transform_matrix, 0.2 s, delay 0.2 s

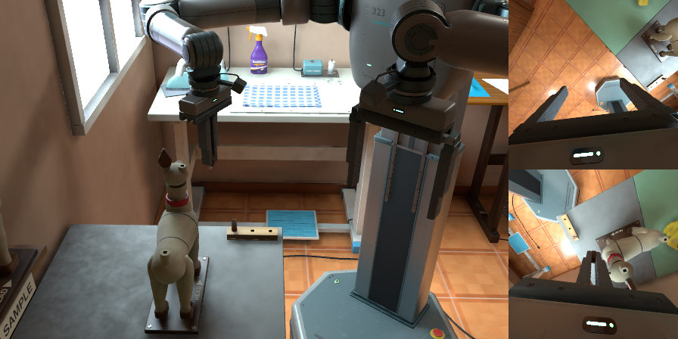R 519 -251 307, 0 1 -100, 100 9 0, 9. L 597 232 457, 0 0 -100, 0 -100 0, 128. Base. Camera 1258 498 920, -66 -54 -52, -64 77 0
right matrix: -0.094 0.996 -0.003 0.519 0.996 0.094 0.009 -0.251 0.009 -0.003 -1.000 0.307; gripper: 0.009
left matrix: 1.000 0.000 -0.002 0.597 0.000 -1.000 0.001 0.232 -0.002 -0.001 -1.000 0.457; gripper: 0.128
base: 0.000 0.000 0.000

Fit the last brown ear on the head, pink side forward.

right matrix: -0.538 0.843 -0.001 0.584 0.843 0.538 0.003 -0.259 0.003 0.001 -1.000 0.361; gripper: 0.000
left matrix: 1.000 0.000 -0.001 0.597 0.000 -1.000 0.001 0.232 -0.001 -0.001 -1.000 0.458
